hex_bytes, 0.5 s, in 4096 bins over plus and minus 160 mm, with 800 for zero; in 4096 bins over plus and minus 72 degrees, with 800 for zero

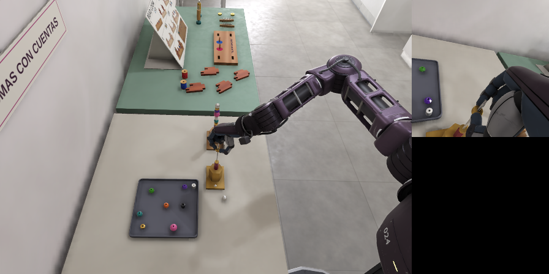R 51 682 559, -22 96 -19, -78 -6 62, 4, tips 14 25 91, 16 47 92, 5 37 55, -8 35 49, -18 35 44. Base. Camera 832, 2 74 67, 100 -3 0

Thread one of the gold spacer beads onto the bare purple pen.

74B7E1A467FF860801FFF800800800800800800800800800800800800800800800800800800
